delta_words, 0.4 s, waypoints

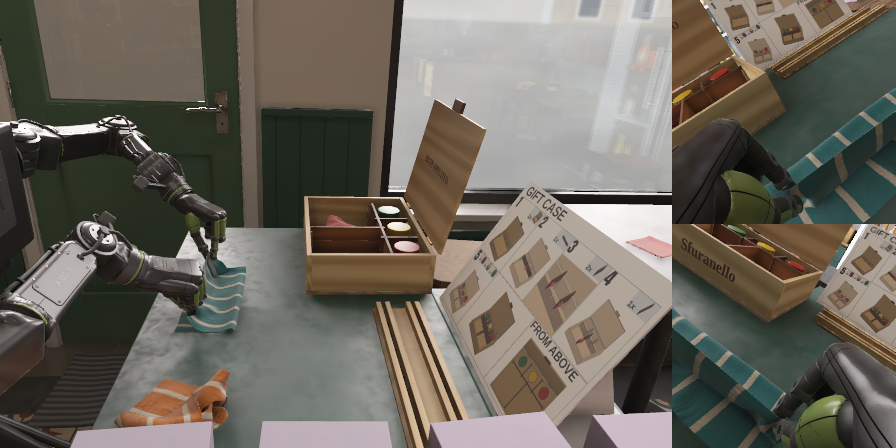R -242 492 783, 12 94 31, 92 -22 31, 0, tips 10 42 123, 17 49 125, 6 45 63, -10 43 56, -22 42 51. L -254 491 989, 17 95 -27, -96 22 16, 0, tips 16 -39 125, 18 -52 126, 6 -45 63, -10 -43 56, -22 -41 51. Base. Camera 1347, 1 38 92, 100 -4 0

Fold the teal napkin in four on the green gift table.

R left 16 down 20 near 2 ccw 3 tipright 1 open 1t507516494i504481491m500500500r500500500l500500500 L left 16 down 21 near 1 cw 3 tipright 1 open 1t501480492i502518492m500500500r500500500l500500500 B500500500
